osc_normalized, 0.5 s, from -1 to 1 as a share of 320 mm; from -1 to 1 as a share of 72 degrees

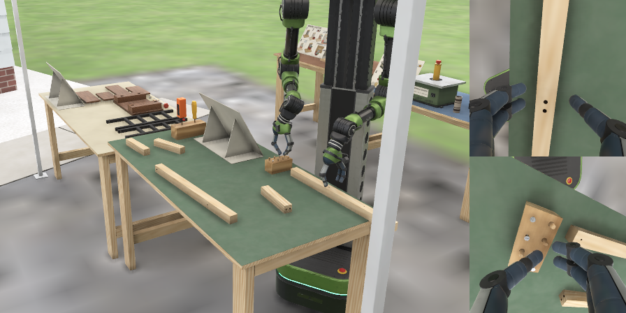R 256 -181 898, 18 17 -97, 5 98 18, 13, tips 0 -15 145, 12 14 146, -12 14 146. L 413 121 876, 0 9 -100, 87 -49 -5, 59, tips 0 38 145, 12 -38 147, -12 -38 146. Base. Camera 2385 701 1815, -81 -44 -38, -47 88 0

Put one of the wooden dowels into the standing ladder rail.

[0.002, 0.003, -0.056, 0.000, 0.000, 0.000, 0.80, 0.000, 0.000, 0.000, 0.000, 0.000, 0.000, 0.000, 0.000, 0.000, 0.000, 0.000, 0.000, 0.000, 0.000, 0.000, 0.05, 0.000, 0.000, 0.000, 0.000, 0.000, 0.000, 0.000, 0.000, 0.000, 0.000, 0.000, 0.000]
